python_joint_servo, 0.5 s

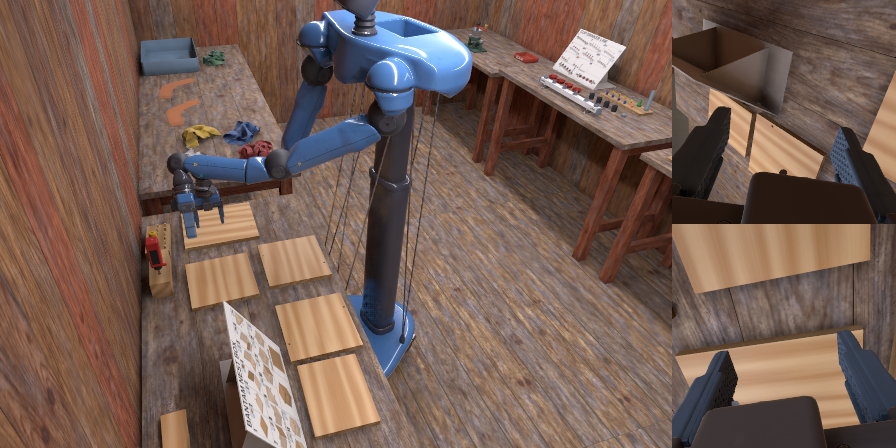R joints 2 16 89 0 -106 -82, 532 -233 177, 0 0 -100, 98 -18 0, 80. L joints -32 56 39 -39 -106 12, 653 19 334, 13 63 -77, -16 -75 -64, 80. Torso joints 784. Base. Camera 887 1315 1300, -41 -69 -60, -87 50 2
right.servo_j([0.041, 0.285, 1.556, 0.002, -1.842, -1.425])
right.gripper.move(0.080)
left.servo_j([-0.554, 0.973, 0.682, -0.681, -1.857, 0.218])
left.gripper.move(0.080)
torso.move(0.784)
base.move(0.000, 0.000, 0.000)

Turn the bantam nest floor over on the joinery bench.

right.servo_j([0.041, 0.283, 1.556, 0.002, -1.840, -1.425])
left.servo_j([-0.554, 0.972, 0.682, -0.681, -1.857, 0.219])
torso.move(0.732)
